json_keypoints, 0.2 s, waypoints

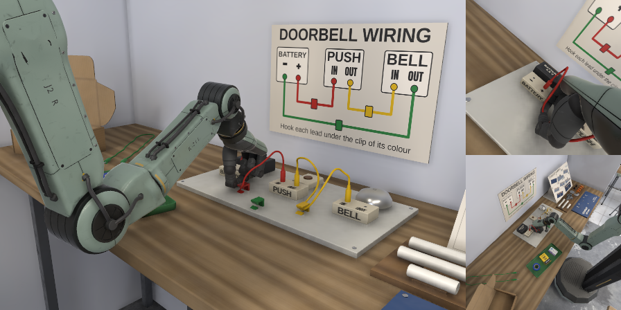R 604 83 12, -1 5 -100, 99 13 0, 0, tips 23 45 128, 25 61 130, 8 54 76, -14 52 68. Camera -110 -547 377, 71 65 -29, 67 -74 0
{"arm": {"points": [605.9, 76.7, 131.6, 594.6, 81.8, 11.9, 614.4, 84.4, 11.8], "thumb": [23.2, 44.7, 128.3], "index": [25.4, 61.3, 130.3], "middle": [8.1, 53.9, 75.8], "ring": [-13.8, 51.9, 67.6]}}

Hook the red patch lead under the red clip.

{"arm": {"points": [605.4, 76.4, 131.6, 594.3, 81.7, 11.8, 614.1, 84.2, 11.8], "thumb": [23.2, 47.1, 127.3], "index": [26.3, 58.3, 129.2], "middle": [8.1, 53.9, 77.2], "ring": [-13.8, 50.9, 69.6]}}
